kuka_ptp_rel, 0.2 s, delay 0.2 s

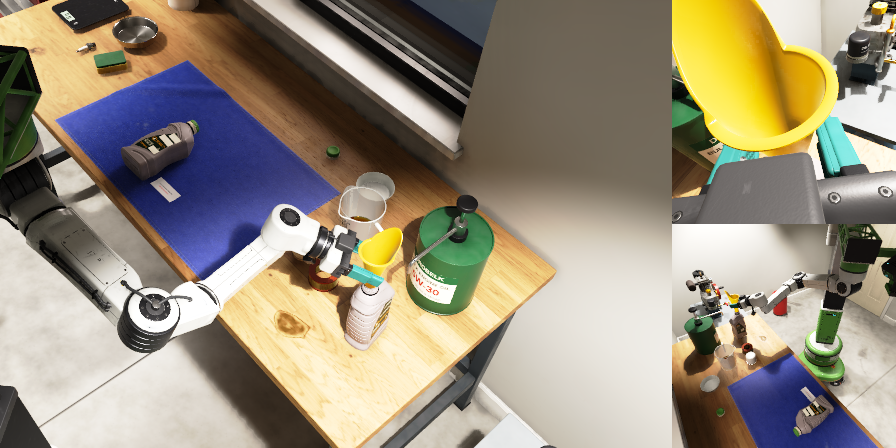R joints 133 75 -105 98 0 -64 95, 343 -712 287, -13 -92 -36, -99 15 -2, 51. Torso joints 554. Camera -526 -581 1496, 63 -2 -78, 5 -100 7

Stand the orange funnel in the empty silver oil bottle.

PTP_REL {A1 -0.04, A2 0.01, A3 -0.03, A4 -0.07, A5 0.01, A6 0.01, A7 -0.02}
GRIP(73.7)
